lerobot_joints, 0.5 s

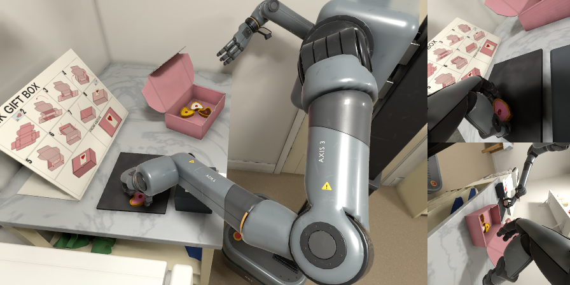R joints -2 47 0 128 85 -70 -95, 496 -205 190, 64 22 -74, -34 94 -1, 83, tips 16 -3 124, 28 97 125, 6 97 125, -17 97 121. L joints -36 58 0 120 38 -36 5, 389 440 28, 4 13 -99, -97 24 -1, 49, tips 17 -13 124, 26 -78 125, 6 -80 125, -13 -40 61. Torso joints 735. Base. Camera 33 660 646, 35 -61 -71, -84 -55 6
{"right_j1.pos": -1.9, "right_j2.pos": 47.2, "right_j3.pos": 0.0, "right_j4.pos": 127.6, "right_j5.pos": 85.4, "right_j6.pos": -70.0, "right_j7.pos": -95.1, "right_grip.pos": 87, "right_thumb_x.pos": 16.2, "right_thumb_y.pos": -3.2, "right_thumb_z.pos": 123.7, "right_index_x.pos": 28.1, "right_index_y.pos": 96.6, "right_index_z.pos": 124.8, "right_middle_x.pos": 5.6, "right_middle_y.pos": 96.9, "right_middle_z.pos": 124.5, "right_ring_x.pos": -17.1, "right_ring_y.pos": 96.8, "right_ring_z.pos": 121.2, "left_j1.pos": -36.4, "left_j2.pos": 57.7, "left_j3.pos": 0.0, "left_j4.pos": 119.5, "left_j5.pos": 38.3, "left_j6.pos": -35.6, "left_j7.pos": 5.0, "left_grip.pos": 51, "left_thumb_x.pos": 16.8, "left_thumb_y.pos": -13.4, "left_thumb_z.pos": 123.7, "left_index_x.pos": 26.4, "left_index_y.pos": -78.4, "left_index_z.pos": 124.9, "left_middle_x.pos": 5.6, "left_middle_y.pos": -79.9, "left_middle_z.pos": 124.7, "left_ring_x.pos": -13.2, "left_ring_y.pos": -40.5, "left_ring_z.pos": 61.2, "t1.pos": 735.1, "forward.pos": 0.0, "left.pos": 0.0, "turn_left.pos": 0.0}

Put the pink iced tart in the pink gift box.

{"right_j1.pos": -1.9, "right_j2.pos": 47.1, "right_j3.pos": 0.0, "right_j4.pos": 127.5, "right_j5.pos": 85.4, "right_j6.pos": -70.0, "right_j7.pos": -95.1, "right_grip.pos": 87, "right_thumb_x.pos": 16.4, "right_thumb_y.pos": -3.0, "right_thumb_z.pos": 123.7, "right_index_x.pos": 28.2, "right_index_y.pos": 96.3, "right_index_z.pos": 124.8, "right_middle_x.pos": 5.6, "right_middle_y.pos": 96.7, "right_middle_z.pos": 124.5, "right_ring_x.pos": -17.2, "right_ring_y.pos": 96.3, "right_ring_z.pos": 121.1, "left_j1.pos": -39.6, "left_j2.pos": 64.8, "left_j3.pos": 5.6, "left_j4.pos": 129.4, "left_j5.pos": 44.7, "left_j6.pos": -39.3, "left_j7.pos": 4.6, "left_grip.pos": 35, "left_thumb_x.pos": 16.9, "left_thumb_y.pos": -18.0, "left_thumb_z.pos": 123.5, "left_index_x.pos": 26.4, "left_index_y.pos": -77.8, "left_index_z.pos": 124.9, "left_middle_x.pos": 5.6, "left_middle_y.pos": -76.4, "left_middle_z.pos": 124.0, "left_ring_x.pos": -13.2, "left_ring_y.pos": -41.5, "left_ring_z.pos": 60.2, "t1.pos": 735.1, "forward.pos": 0.0, "left.pos": 0.0, "turn_left.pos": 0.0}
